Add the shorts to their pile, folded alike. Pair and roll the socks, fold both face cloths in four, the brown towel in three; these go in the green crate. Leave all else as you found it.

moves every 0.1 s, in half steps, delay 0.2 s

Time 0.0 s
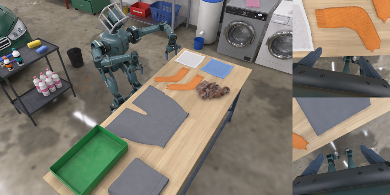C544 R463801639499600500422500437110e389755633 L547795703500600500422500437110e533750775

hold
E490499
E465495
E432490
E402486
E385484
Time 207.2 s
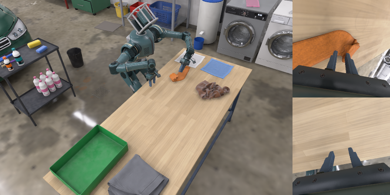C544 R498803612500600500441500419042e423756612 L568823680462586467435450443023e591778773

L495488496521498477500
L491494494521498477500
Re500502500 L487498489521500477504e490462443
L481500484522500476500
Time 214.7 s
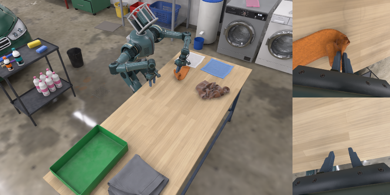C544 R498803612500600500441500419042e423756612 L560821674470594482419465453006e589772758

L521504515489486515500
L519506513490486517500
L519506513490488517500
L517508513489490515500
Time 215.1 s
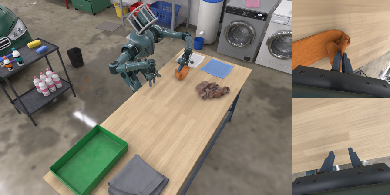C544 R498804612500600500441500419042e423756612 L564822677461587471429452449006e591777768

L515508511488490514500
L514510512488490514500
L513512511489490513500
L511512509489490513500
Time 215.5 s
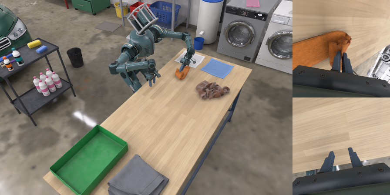C544 R498804612500600500441500419042e423756612 L568824680454580460439440448006e590782777

L511514509488492511500
L511516509488492511500
L510514507490492510500
L506508505
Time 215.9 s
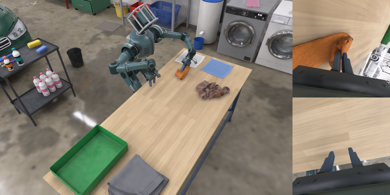C544 R498804612500600500441500419042e423756612 L570826682450571451449430450006e589786784

hold
hold
hold
L495492496500502500500
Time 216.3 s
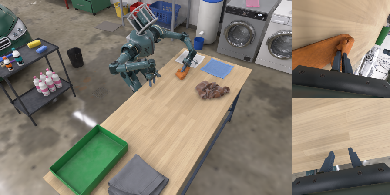C544 R498804612500600500441500419042e423756612 L572828683449567446454426452006e588789787

L491484491502504499500
L487480489502506499500
L487480489502506499500
L486480488503506498500
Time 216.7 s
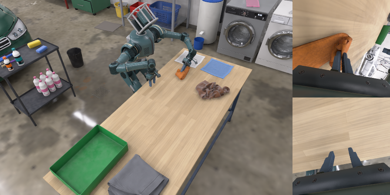C544 R498804612500600500441500419042e423756612 L571826682448568447452426452006e588788786

L482484486503506498500e505486476
L478490484502508499500e504490475
L480490483502510499500e503492470
L478494484502512499500
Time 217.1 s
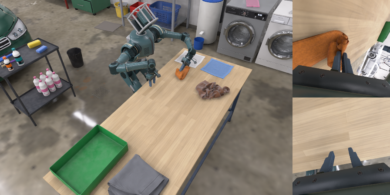C544 R498804612500600500441500419042e423756612 L567822679447569451449428453006e589786781

L477494482502512499500
L475496483502512499500
L475496483500512497500
L477498485500510497500
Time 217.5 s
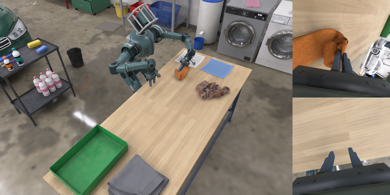C544 R498803612500600500441500419042e423756612 L562821675444570457444429457006e590785775

L481498487502508499500
L489500491
L496500498500502500500
hold
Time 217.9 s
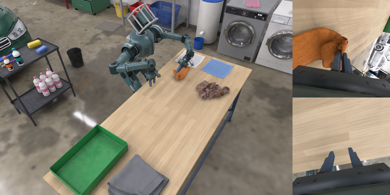C544 R498803612500600500441500419042e423756612 L558820672442572462441430460006e589785769

L500500500
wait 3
L500504500
L500508500498498501500
L500512500497498502500
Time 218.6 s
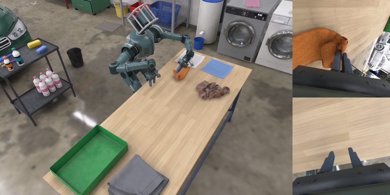C544 R498804612500600500441500419042e423756612 L558820672442572462440430460006e589785768

L503512500
L503510500498500504500
L503510500498498504500
L503510500
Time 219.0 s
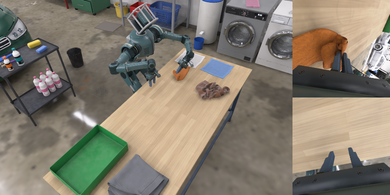C544 R498804612500600500441500419042e423756612 L558823672441570460442429461006e589786769

L501510502497498502500
L504508502497496502500
L506508505500496503500
L509506506500496503500
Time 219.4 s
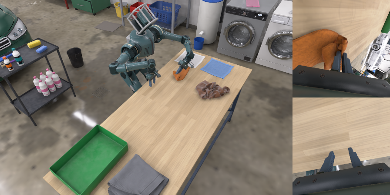C544 R498804612500600500441500419042e423756612 L558825672440568458444427461006e589788770

L510506507498494501500
L511504509498494501500
L513506511498496501500
L511506509497496502500
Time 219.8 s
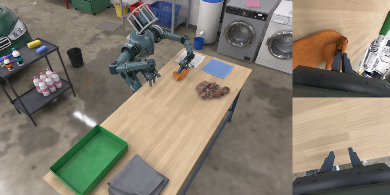C544 R498804612500600500441500419042e423756612 L560826674441567455446426460006e588790773

L511504509497494502500
L511504509500494503500
L511504509501494502500
L510506507500494500500
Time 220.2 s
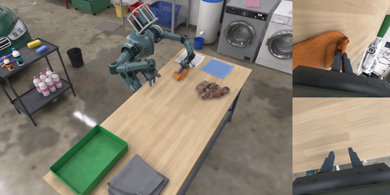C544 R498803612500600500441500419042e423756612 L563828676442565452450424459006e588791778

L510504507498494501500
L509504509498494501500e501494514
L508504507
L509504506500496500500
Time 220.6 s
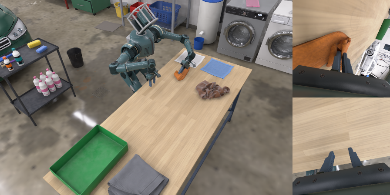C544 R498803612500600500441500419042e423756612 L565828678443565449452424457006e588791780

L509504506
L505502504500498500500
hold
hold
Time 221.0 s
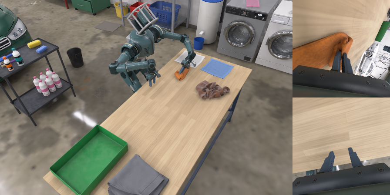C544 R498804612500600500441500419042e423756612 L567829679445565448453424456006e588790782

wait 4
L500498503500500500503
L501498504
L504498505502500499505
L506500505
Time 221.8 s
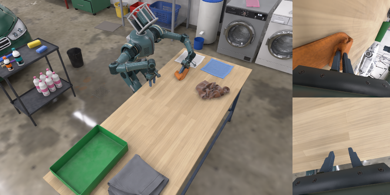C544 R498804612500600500441500419042e423756612 L567829679445565447453424456009e588790783

L506500505
L508498507502498499500
L509498509505498496500
L512496513505500494500
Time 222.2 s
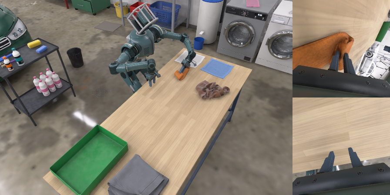C544 R498804612500600500441500419042e423756612 L568829680445565448453424455014e588790783

L513494515505502494503
L516494515505500494500
L514492512507500492500
L509490509510500490500
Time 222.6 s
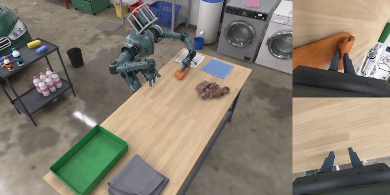C544 R498804612500600500441500419042e423756612 L570828683448569450450428452016e589788785

L502488503513502488504
L498484501517502483500
L497478500517502480500
L496476498519502479500
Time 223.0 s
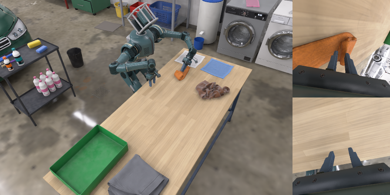C544 R498803612500600500441500419042e423756612 L572826685453576455445435448021e590784784

L498476497519502479504
L496480495519502479500
L495484496519504479500
L492492496520504480500e500464456
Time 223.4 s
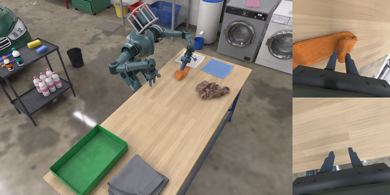C544 R498804612500600500441500419042e423756612 L572821684465588467435452441025e591777777

L491498491517502480504
L488500487517502480500
L484500485517504480500
L479502481517504480500
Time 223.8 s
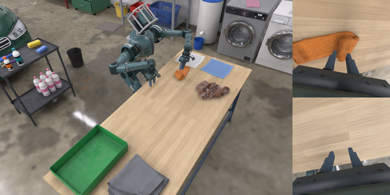C544 R498804612500600500441500419042e423757612 L570819683479596481428472437029e591769768

L475500476516504481503
L473500473516502481500
L473500473516502481500
L473500473514502482500
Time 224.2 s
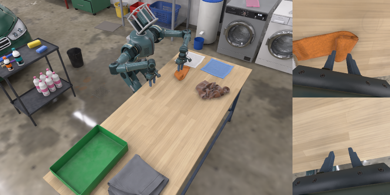C544 R498803612500600500441500419042e423757612 L566819679493600494424491436032e588765755

L476500473513502483500
L484500482509502491500
L494500495503502498503
hold
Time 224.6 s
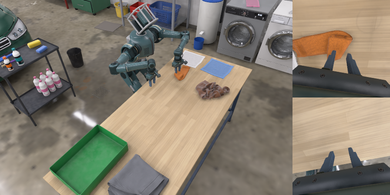C544 R498803612500600500441500419042e423757612 L560819673507600505423509437032e582761741

hold
hold
hold
L511502509500498500505
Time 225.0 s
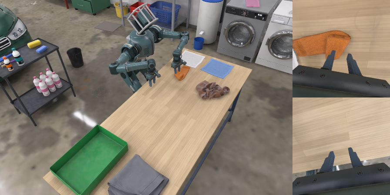C544 R498804612500600500441500419042e423757612 L560819672508599507422511438035e581761739

L521504519500496500512
L528506524502496499500
L527506523502498499508e511496522
L524508522502498499500e510494520
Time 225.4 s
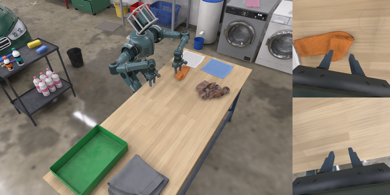C544 R498804612500600500441500419042e423757612 L563819675508599507423511437047e582761741

L521510519500496497507
L518514514500496497500
L511516509502496499500
L504520505
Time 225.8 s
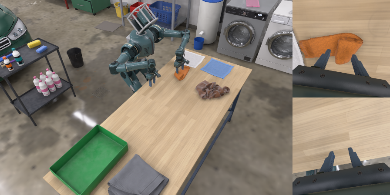C544 R498803612500600500441500419042e423756612 L568821679510599508425512435062e585761746

L501524502
L500528500
L500530500
L500530500
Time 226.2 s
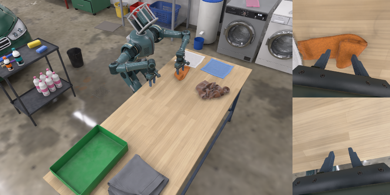C544 R498804612500600500441500419042e423756612 L569826680510599509426513434062e585763747

L500528500
L500516500
L500506500
hold
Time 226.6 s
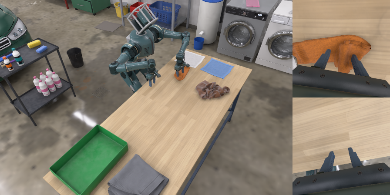C544 R498803612500600500441500419042e423756612 L569832680510599509426513434062e585766747

hold
L500504500502500499494
L500504500503500498488
L500504500503500498500
L500504500503500498492
L500504500505500496500
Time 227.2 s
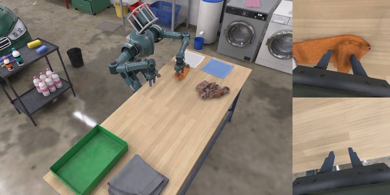C544 R498803612500600500441500419042e423756612 L569832680510599509426514434051e585767746

L501506502504500495493
hold
L501504502503500498493
L501506502
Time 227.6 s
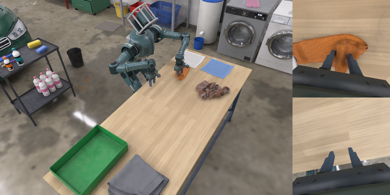C544 R498804612500600500441500419042e423756612 L568832680513599511426517435036e584766744

L501506502503500498494
L500506503503500498500
L501506502503500498493
L501506502503500498500
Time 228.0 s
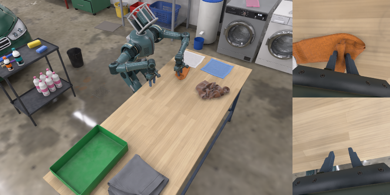C544 R498804612500600500441500419042e423756612 L568833680514598512426518435024e584766744

L501506502503500498500
hold
hold
hold
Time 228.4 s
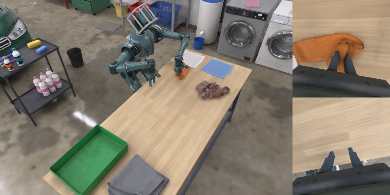C544 R498803612500600500441500419042e423756612 L568833680515598514427520435017e583766742

L501504502500498500500
L501502502498498501495
L501502502498498504500
L500502500496498505492
L500500500496498505500
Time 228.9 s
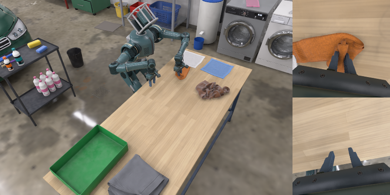C544 R498804612500600500441500419042e423756612 L568832680514598513427519434017e583766743

L500498500495498506500
L499496498491496509500
L499496498488496511500
L499494496485496513500
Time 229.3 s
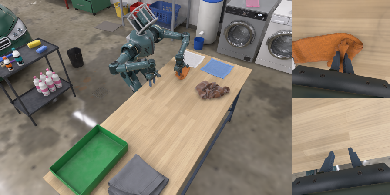C544 R498804612500600500441500419042e423756612 L568832680510599509427513433010e584767745

L499492496485496516500
L498492497485496516503e512504531
L498492497485496516500
L498490497485496516497
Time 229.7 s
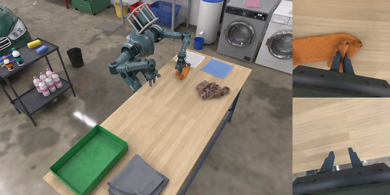C544 R498803612500600500441500419042e423756612 L568831679499600499429498430010e587769751

L496492495483496517500
L496492495482496516497
L496492495482496516497
L495492494481496519497
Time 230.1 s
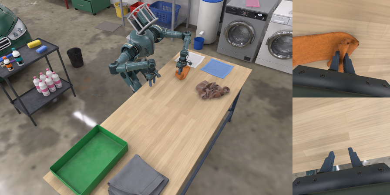C544 R498803612500600500441500419042e423756612 L567829678487598486432481429013e589771758

L494492492480496520500
L493492490477496519500
L491492491477496519500
L493492490477496519500
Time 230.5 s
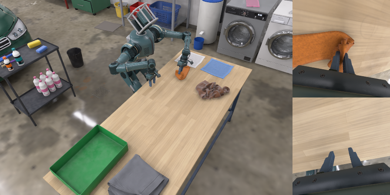C544 R498803612500600500441500419042e423756612 L566827676475593472438462431011e590775765

L493492490479496518500
L494494492479496518500
L495494494479496518500
L496496495479496518500e495526531
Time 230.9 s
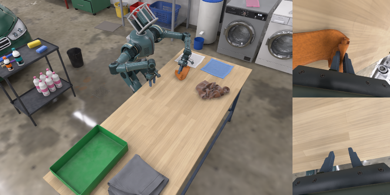C544 R498804612500600500441500419042e423756612 L564825674462581454448441439011e590783774

L498496497479496518500
L499500498485496513500
L497504500493496508500
L499506498495496504500
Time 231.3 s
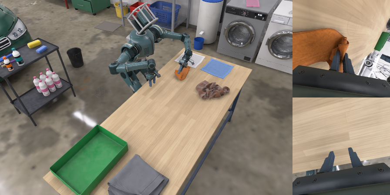C544 R498803612500600500441500419042e423756612 L563825673455568442458427447011e589788780

L500510500497496502500
L500512500497498502500
L500510500498498501500
L501508502498498501500
